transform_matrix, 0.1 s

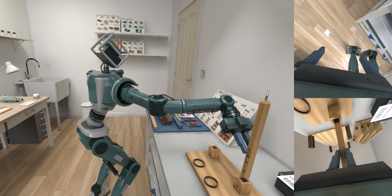R 163 -873 199, -45 -68 -58, 83 -55 1, 19. L 330 332 135, 0 0 -100, 0 -100 0, 110. Base. Camera -423 -984 514, 62 73 -28, 77 -64 3
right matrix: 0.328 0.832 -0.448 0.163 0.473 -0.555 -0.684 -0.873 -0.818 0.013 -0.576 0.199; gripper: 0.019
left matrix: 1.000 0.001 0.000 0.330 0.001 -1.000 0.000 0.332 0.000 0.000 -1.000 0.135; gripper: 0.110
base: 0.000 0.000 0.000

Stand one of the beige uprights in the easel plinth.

right matrix: 0.328 0.832 -0.448 0.163 0.474 -0.555 -0.684 -0.873 -0.817 0.012 -0.576 0.198; gripper: 0.000
